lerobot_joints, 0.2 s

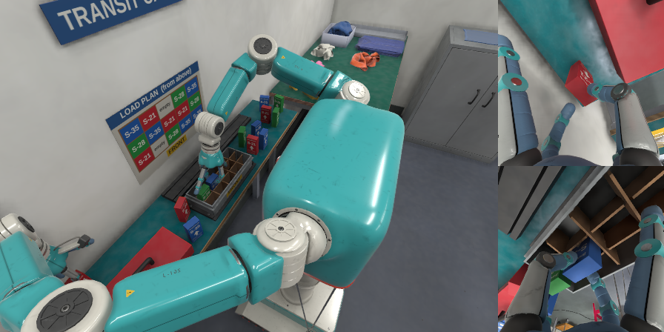R joints 110 25 -100 97 -70 54 86, 389 40 85, 0 17 -98, -100 1 0, 19, tips 0 -16 124, 88 0 115, 0 17 124, -87 0 116. L joints 84 76 -90 72 -75 79 -155, 521 494 105, 1 -1 -100, -97 -23 -1, 27, tips 0 20 123, 94 0 111, 0 -20 123, -93 0 112. Torso joints 428. Base. Camera -2 472 744, 33 -60 -73, -88 -47 -2
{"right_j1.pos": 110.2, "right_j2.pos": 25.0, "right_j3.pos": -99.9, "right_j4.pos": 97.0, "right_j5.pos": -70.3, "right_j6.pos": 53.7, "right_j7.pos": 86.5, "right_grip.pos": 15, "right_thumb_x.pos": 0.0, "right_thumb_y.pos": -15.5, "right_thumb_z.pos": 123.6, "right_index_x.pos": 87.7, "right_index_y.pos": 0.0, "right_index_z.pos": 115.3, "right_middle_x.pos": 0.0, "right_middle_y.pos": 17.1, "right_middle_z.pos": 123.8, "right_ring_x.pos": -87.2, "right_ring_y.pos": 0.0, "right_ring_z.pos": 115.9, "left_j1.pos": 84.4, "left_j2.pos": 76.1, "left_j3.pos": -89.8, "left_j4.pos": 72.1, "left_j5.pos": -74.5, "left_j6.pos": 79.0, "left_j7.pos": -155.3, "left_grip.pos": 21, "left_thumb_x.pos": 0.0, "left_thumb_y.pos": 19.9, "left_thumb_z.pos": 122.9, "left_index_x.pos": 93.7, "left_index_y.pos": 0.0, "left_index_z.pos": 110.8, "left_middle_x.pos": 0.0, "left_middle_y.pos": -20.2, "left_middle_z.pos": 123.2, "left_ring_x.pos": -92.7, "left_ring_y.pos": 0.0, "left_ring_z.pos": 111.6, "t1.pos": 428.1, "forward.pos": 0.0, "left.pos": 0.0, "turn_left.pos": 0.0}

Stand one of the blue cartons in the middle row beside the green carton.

{"right_j1.pos": 110.3, "right_j2.pos": 25.0, "right_j3.pos": -100.0, "right_j4.pos": 97.1, "right_j5.pos": -70.4, "right_j6.pos": 53.7, "right_j7.pos": 86.5, "right_grip.pos": 4, "right_thumb_x.pos": 0.0, "right_thumb_y.pos": -13.5, "right_thumb_z.pos": 122.6, "right_index_x.pos": 87.4, "right_index_y.pos": 0.0, "right_index_z.pos": 115.5, "right_middle_x.pos": 0.0, "right_middle_y.pos": 13.0, "right_middle_z.pos": 122.3, "right_ring_x.pos": -89.2, "right_ring_y.pos": 0.0, "right_ring_z.pos": 114.4, "left_j1.pos": 84.4, "left_j2.pos": 76.1, "left_j3.pos": -89.8, "left_j4.pos": 72.1, "left_j5.pos": -74.5, "left_j6.pos": 79.0, "left_j7.pos": -155.3, "left_grip.pos": 21, "left_thumb_x.pos": 0.0, "left_thumb_y.pos": 19.8, "left_thumb_z.pos": 122.9, "left_index_x.pos": 96.8, "left_index_y.pos": 0.0, "left_index_z.pos": 107.8, "left_middle_x.pos": 0.0, "left_middle_y.pos": -20.1, "left_middle_z.pos": 123.3, "left_ring_x.pos": -96.2, "left_ring_y.pos": 0.0, "left_ring_z.pos": 108.3, "t1.pos": 428.1, "forward.pos": 0.0, "left.pos": 0.0, "turn_left.pos": 0.0}
